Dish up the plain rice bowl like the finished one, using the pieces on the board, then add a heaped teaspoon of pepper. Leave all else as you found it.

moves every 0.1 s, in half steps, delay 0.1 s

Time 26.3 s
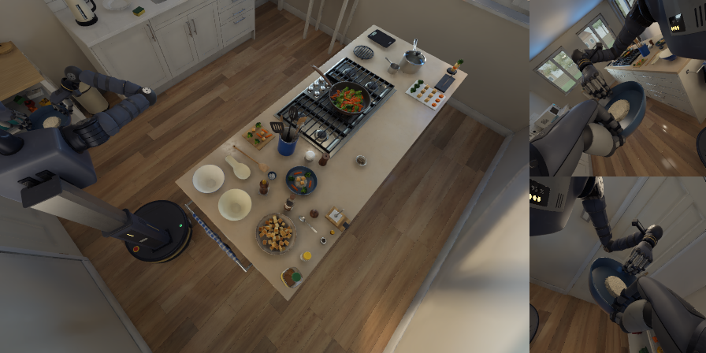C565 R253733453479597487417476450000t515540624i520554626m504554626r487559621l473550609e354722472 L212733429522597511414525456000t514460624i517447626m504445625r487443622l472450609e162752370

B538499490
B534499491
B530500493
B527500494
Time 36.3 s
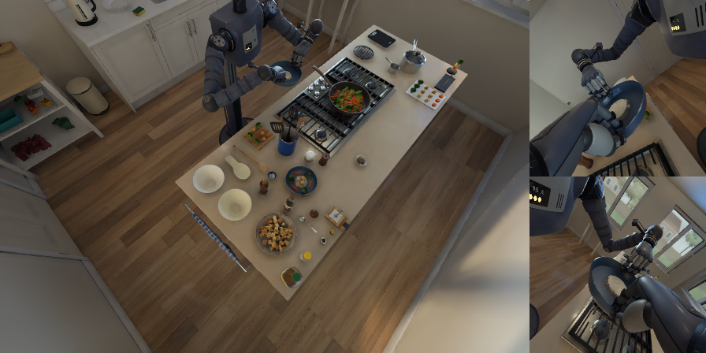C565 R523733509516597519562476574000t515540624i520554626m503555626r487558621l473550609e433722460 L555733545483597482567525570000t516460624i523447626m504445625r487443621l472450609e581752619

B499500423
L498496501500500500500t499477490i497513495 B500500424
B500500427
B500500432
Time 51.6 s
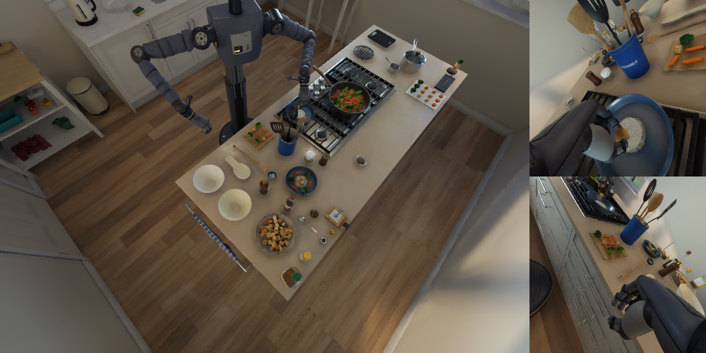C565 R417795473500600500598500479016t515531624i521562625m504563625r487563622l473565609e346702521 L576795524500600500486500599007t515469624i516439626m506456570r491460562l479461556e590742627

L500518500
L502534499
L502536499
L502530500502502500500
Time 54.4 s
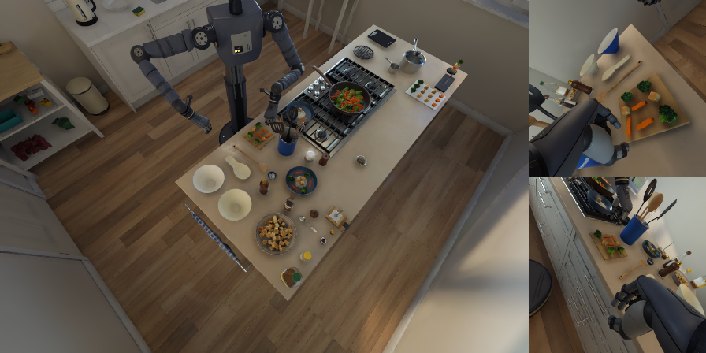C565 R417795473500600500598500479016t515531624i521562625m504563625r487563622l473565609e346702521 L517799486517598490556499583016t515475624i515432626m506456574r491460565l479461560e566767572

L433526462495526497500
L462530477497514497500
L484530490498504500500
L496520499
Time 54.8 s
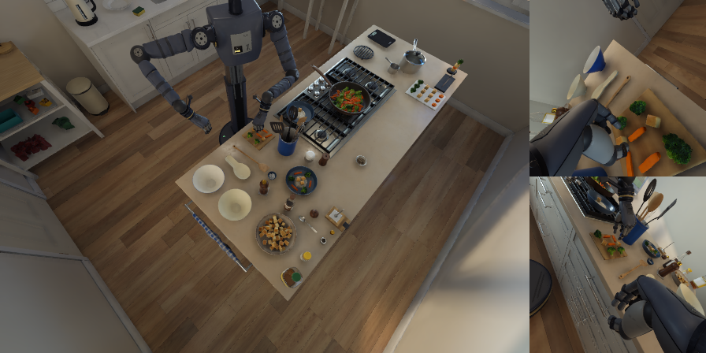C565 R417795473500600500598500479016t515531624i521562625m504563625r487563622l473565609e346702521 L504806478519597484568499573016t515475624i515432626m506456574r491460566l479461560e559768566

hold
hold
L500500500
L500502500t500497500i500503500
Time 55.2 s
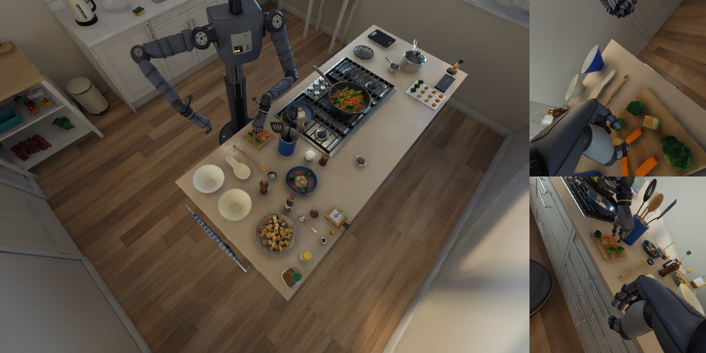C565 R417795473500600500598500479016t515531624i521562625m504563625r487563622l473565609e346702521 L504807478518597484568500573016t515475624i515432626m506456574r491460566l479461560e559768566

L500516498500502500500i500506499m500500499l500500499
L502532499500504502500i500503499m499500500l500501500
L502538500500504502500t500497499i500504499m499500500
L502534500t500499500i500499500m500500501r499500501
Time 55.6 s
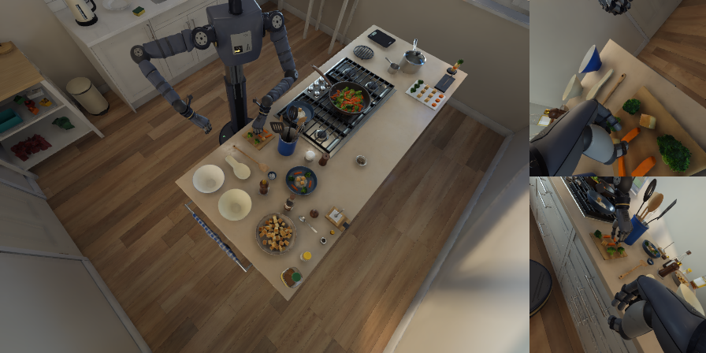C565 R417795473500600500598500479016t515531624i521562625m504563625r487563622l473565609e346702521 L504813478517597483569500572010t515472624i515436625m506456574r491460565l479461560e559769567

L500526500500502500500
L498518500l500499500
hold
hold
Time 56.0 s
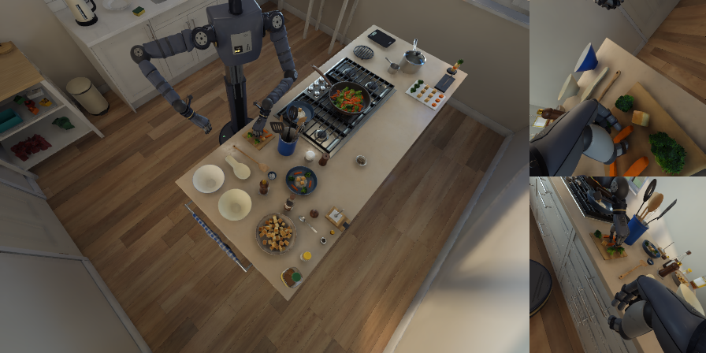C565 R417795473500600500598500479016t515531624i521562625m504563625r487563622l473565609e346702521 L504817478517597483570500571010t515471624i515435625m506456574r490460566l479461560e558770568

hold
Lt500495500i500504500
L502502500
Lt500495500i500504500
Lt500495500i500504500
L500502500i500504500
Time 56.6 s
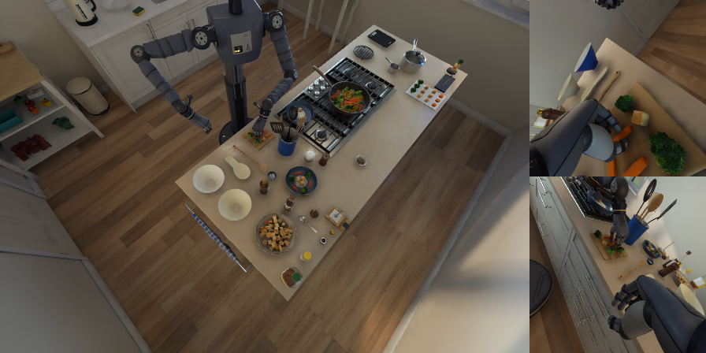C565 R417795473500600500598500479016t515531624i521562625m504563625r487563622l473565609e346702521 L504817478517597483570500571004t515467624i515439625m506456574r490460566l479461560e558770568

Lt500495500i500504500
Lt500499499i500501499
Lt501494498i501505498m500500498r500500498l500500498
L500496500m500500497r500500497
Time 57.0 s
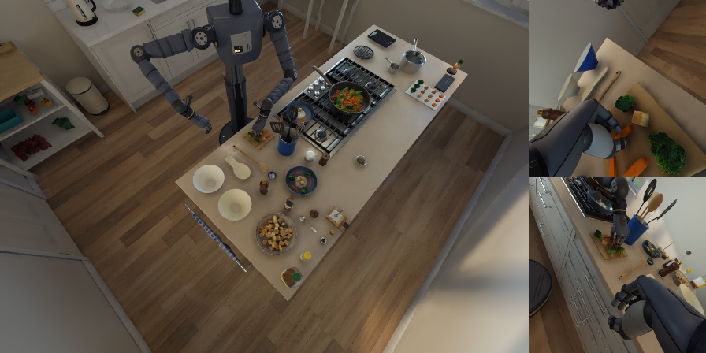C565 R417795473500600500598500479016t515531624i521562625m504563625r487563622l473565609e346702521 L504817478517597483570500571001t515465624i516441625m506456574r490460566l479461559e558770568

L500484500l501500497
L500464500m500500497r500500497
L500448500t500496499i500504499m500500497r500500497l501500498
L515438508m500500497l500500498
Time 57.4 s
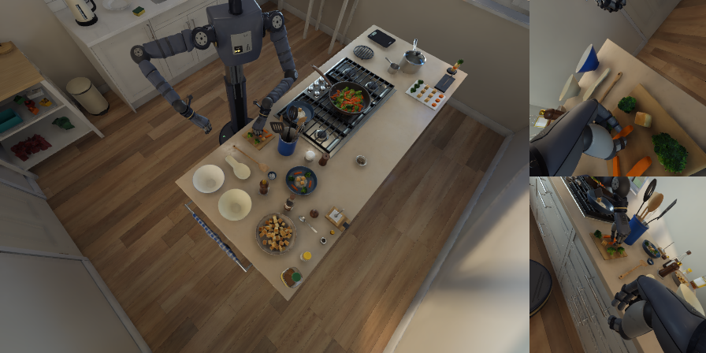C565 R417795473500600500598500479016t515531624i521562625m504563625r487563622l473565609e346702521 L504812478517597483570500571001t515464624i516441625m506456571r490460563l479461557e559768567

L538438521500502500500t501496499r500499498l500499498
L565448540
L590462554500504500500
L604472563500506500500
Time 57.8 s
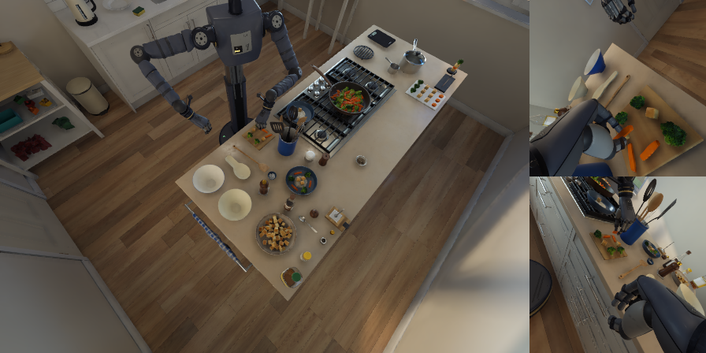C565 R417795473500600500598500479016t515531624i521562625m504563625r487563622l473565609e346702521 L514799484517597483571500571001t515465624i516441625m506456569r490459560l479460555e572764574

L608476564
L606478564500504500500t500495499m500500499
L606484564502506500500t500494498i501505498
L606488564502506500500m500500498r500499499
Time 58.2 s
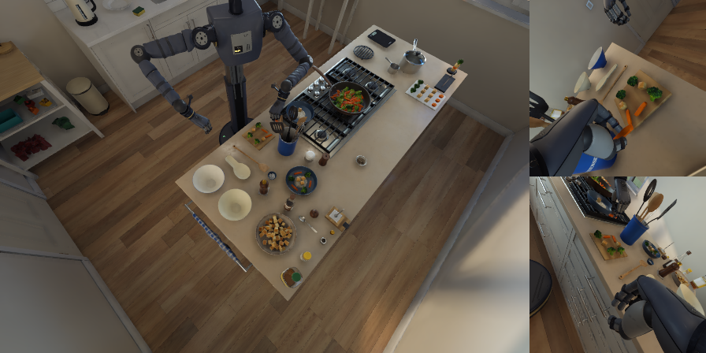C565 R417795473500600500598500479016t515531624i521562625m504563625r487563622l473565609e346702521 L537794498516597482574501568001t515464624i516441625m506456568r490459560l479459554e589752593

L608494566500504500500i501505499l500500499
L608498566500504500500t501496499
L608502564502504500500i501504499
L606506564502504500500m500500501l501500501
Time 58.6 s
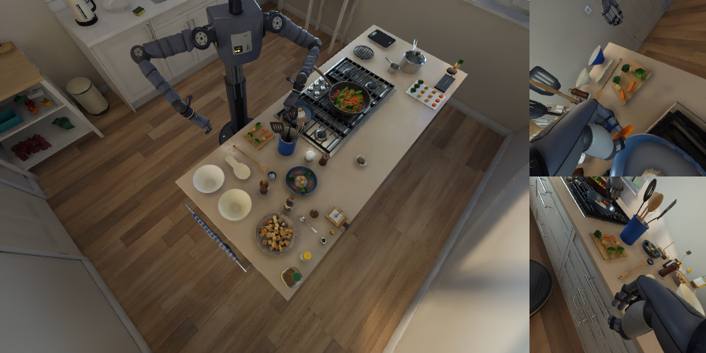C565 R417795473500600500598500479016t515531624i521562625m504563625r487563622l473565609e346702521 L561793513515597481576501565001t515464624i516441626m507456567r490458559l478459554e599733611

L604508563500506500500i500504499r500500501
L594508557
L579510547500504500500
L558516534
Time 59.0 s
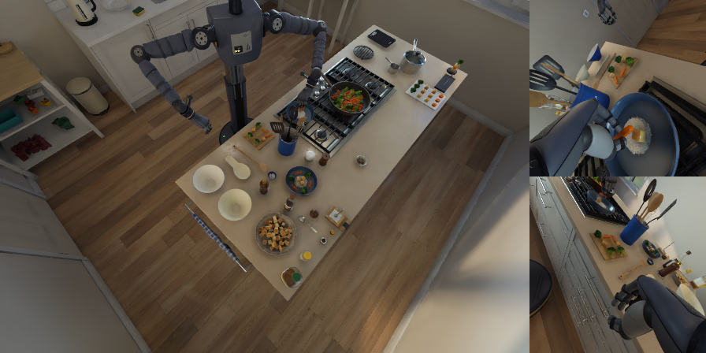C565 R417795473500600500598500479016t515531624i521562625m504563625r487563622l473565609e346702521 L583795526515597481578501563001t515464624i516441626m507456568r490458560l479459555e602718622

L530524519
L511522507
L502512500
hold
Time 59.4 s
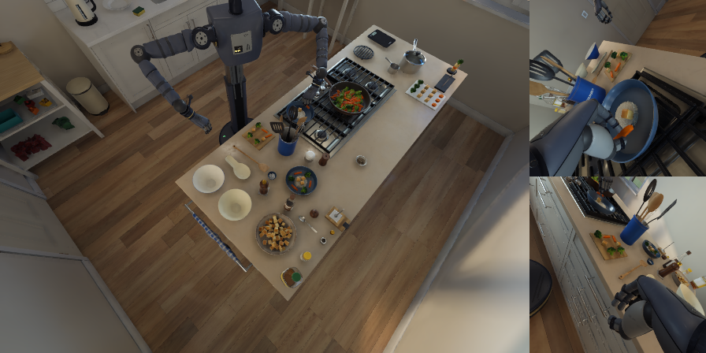C565 R417795473500600500598500479016t515531624i521562625m504563625r487563622l473565609e346702521 L589799529514597481579501562001t515464624i516441626m507456568r490458560l479459555e602718622

hold
hold
L500516502500502498500
L500534500
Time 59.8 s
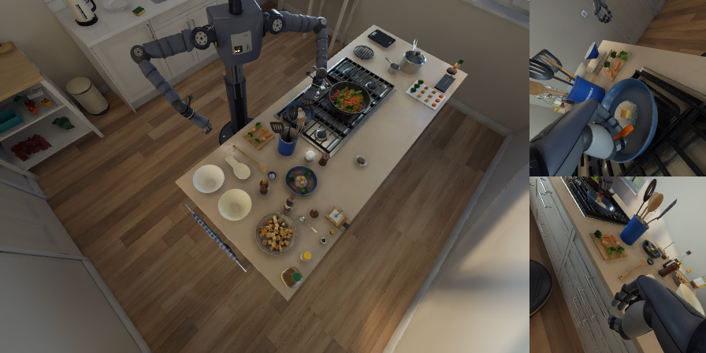C565 R417795473500600500598500479016t515531624i521562625m504563625r487563622l473565609e346702521 L589800529515597481579500561001t515464624i516441626m507456568r490458560l479459555e601719622

L500536500
L500530500
L500522502
L500514502
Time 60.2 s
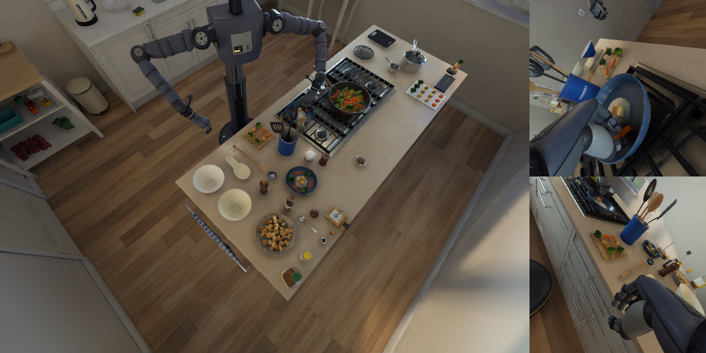C565 R417795473500600500598500479016t515531624i521562625m504563625r487563622l473565609e346702521 L589807529515597481579500561001t515464624i516441626m507456568r490458560l479459555e600724621

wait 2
L500500500
hold
Lt500497499i501504499
L500496500t500499500i500501500
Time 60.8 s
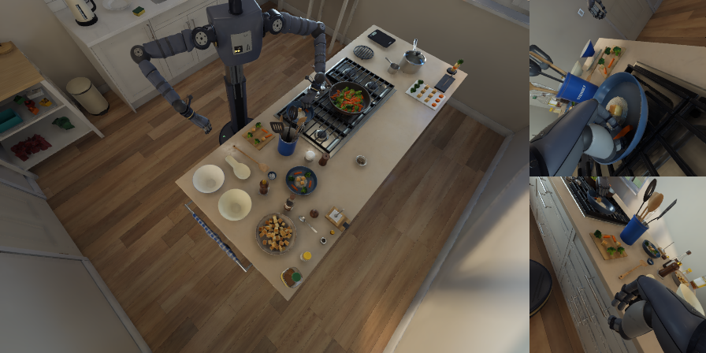C565 R417795473500600500598500479016t515531624i521562625m504563625r487563622l473565609e346702521 L589808529515597481579500561001t515464624i516441626m507456568r490458560l479459555e600725621

L500492500t500501500i500499500
L500478500t500502500i499498500
L500460500t500503500i499497500
L500442500t500504500i499496500
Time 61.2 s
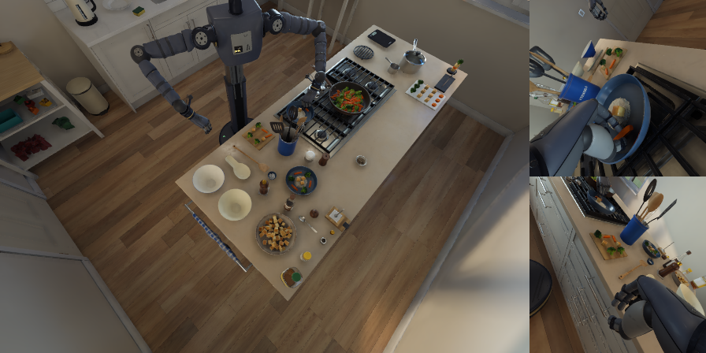C565 R417795473500600500598500479016t515531624i521562625m504563625r487563622l473565609e346702521 L589803529515597481579500561004t515467624i515439626m507456568r490458560l479459555e601721622

L495432497502500500500i500497500m500500502r500500502l500500502
L473440485504498501500m500501503l500501503
L446456469503494503500m500501504l500502503
L419480452505492505500m500501503r500500502l500501503
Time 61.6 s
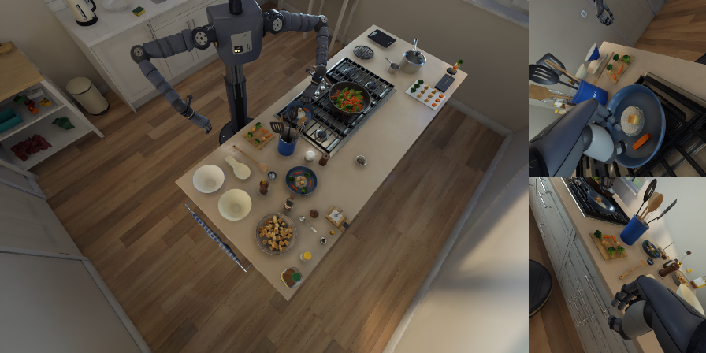C565 R417795473500600500598500479016t515531624i521562625m504563625r487563622l473565609e346702521 L583790526515597483578499563008t515469624i515436626m507457571r490458562l479461557e602717621

L399498442506490508500m500500502
L389508437508490508500t500501500m500500502r500500502
L389512437508488508500r500501501
L389516437506488508500m499499502r500501501
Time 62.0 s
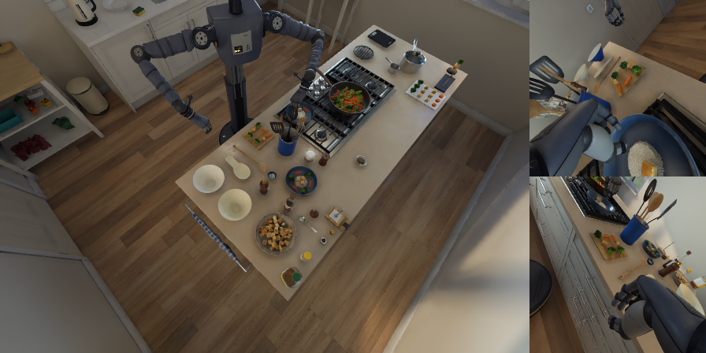C565 R417795473500600500598500479016t515531624i521562625m504563625r487563622l473565609e346702521 L557792511510599490572500569009t515470624i515436626m507457573r490459565l478461559e598737608

L389518437507490506500r500501501
L391524440507490506500
L393528440506488508500
L397530441506488508500
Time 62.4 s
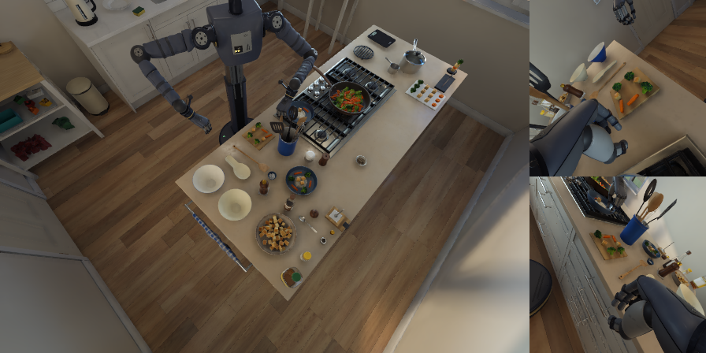C565 R417795473500600500598500479016t515531624i521562625m504563625r487563622l473565609e346702521 L533798498505600497566499575009t515470624i515436626m506456575r490459565l478461559e587754588

L400530444504490507500r500500501
L412528453504492507500
L431526463503494505500
L458528478501496502500
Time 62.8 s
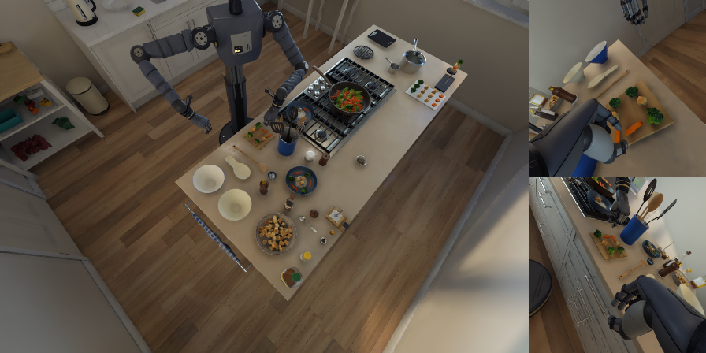C565 R417795473500600500598500479016t515531624i521562625m504563625r487563622l473565609e346702521 L516803489501600500562499578009t515470624i515436626m506456575r490459566l478461559e573763574

L482530490500498502500
L496520499
hold
hold
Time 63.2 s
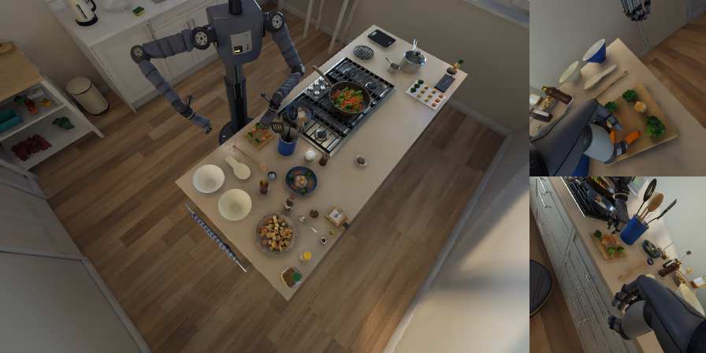C565 R417795473500600500598500479016t515531624i521562625m504563625r487563622l473565609e346702521 L514807488500600500562499579009t515470624i515436626m506456575r490459566l478461559e570765573

hold
L500516498t500501500i499499500
L501534496500498500500
L500538498
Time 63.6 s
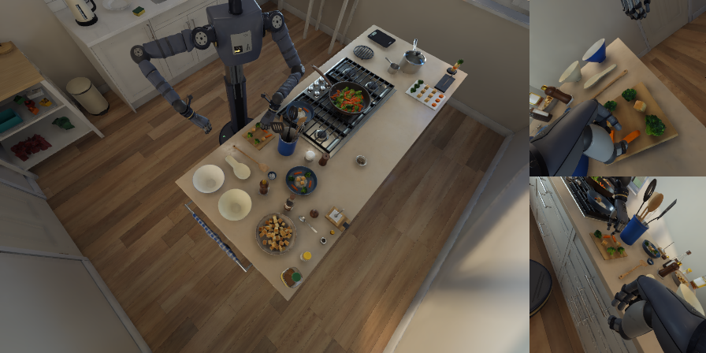C565 R417795473500600500598500479016t515531624i521562625m504563625r487563622l473565609e346702521 L514812487500600500561499579011t514471624i515435626m506456575r490459566l478461559e569765574

L500532500
L500524500
L500516500
L500508500
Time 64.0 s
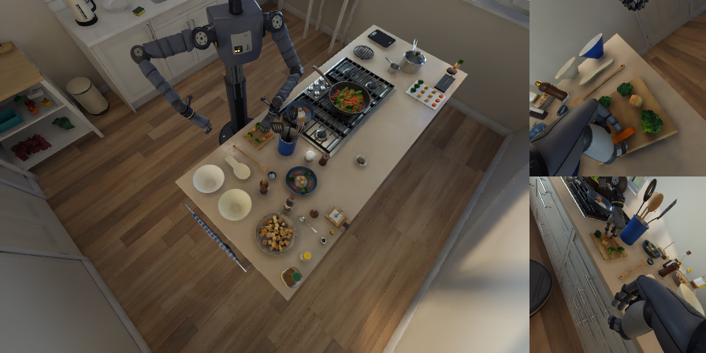C565 R417795473500600500598500479016t515531624i521562625m504563625r487563622l473565609e346702521 L514817487500600500561499579011t514471624i515435626m506456575r490459566l478461559e568767575

hold
hold
Lt501496500i501506500
L500502500t501495500i501507500
Li501507500
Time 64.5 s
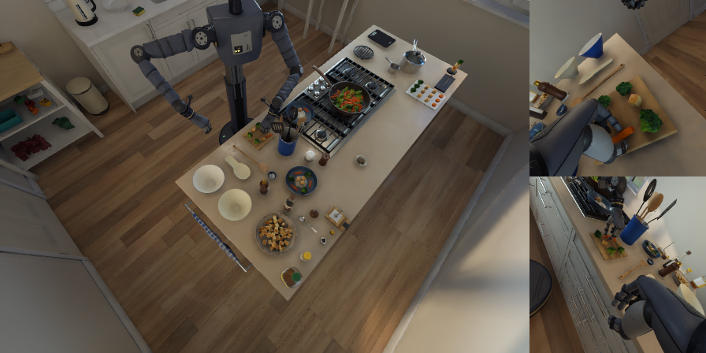C565 R417795473500600500598500479016t515531624i521562625m504563625r487563622l473565609e346702521 L514817487500600500561500579006t515468624i516439626m506456575r490459566l478461559e568767575

Lt500496500i501507499
Lt500496500i501507499
Lt500499500i500504499
Lt500495498i501507498m500500498r500500498l501500499
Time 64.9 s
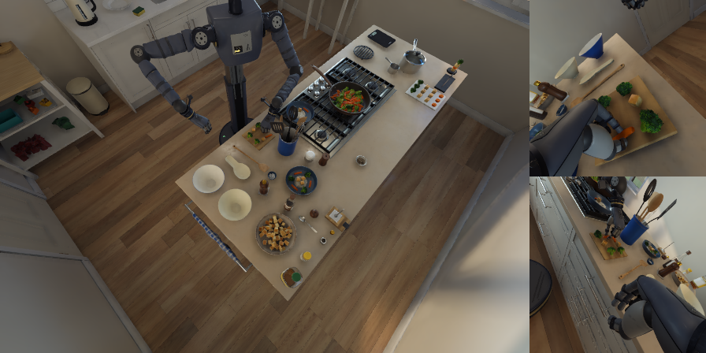C565 R417795473500600500598500479016t515531624i521562625m504563625r487563622l473565609e346702521 L514817487500600500561500579002t515467625i516443626m506456575r490459566l478461559e568767575

Lm501500497r500500497l501500497
L501500502t500492498i501508498
L500490502m500500497r500500497
L500474500m500500497r500500497l500500498
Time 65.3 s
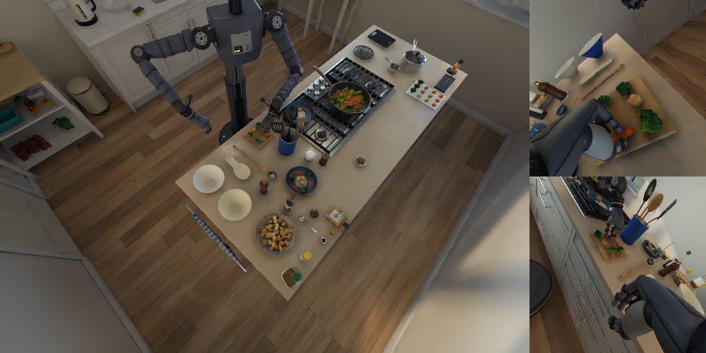C565 R417795473500600500598500479016t515531624i521562625m504563625r487563622l473565609e346702521 L514816487500600500561499579001t515466624i516444626m506456571r490460563l479461556e568767575

L500454498t501494498m500500497
L504442501500498500500
L521436505500492502500m500500497r500499498l500499498
L549438511500484500500
